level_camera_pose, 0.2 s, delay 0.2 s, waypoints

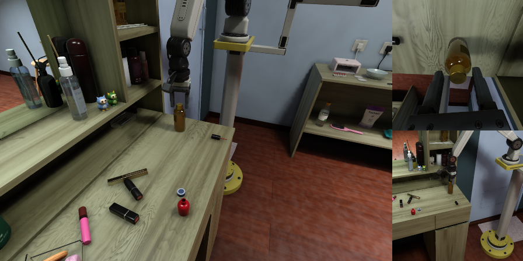R -47 319 640, 0 100 0, -99 0 16, 40. Camera 425, 2 56 83, 100 -3 0
R488580410500600500401500516040

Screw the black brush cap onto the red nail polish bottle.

R488577410500600500401500515040
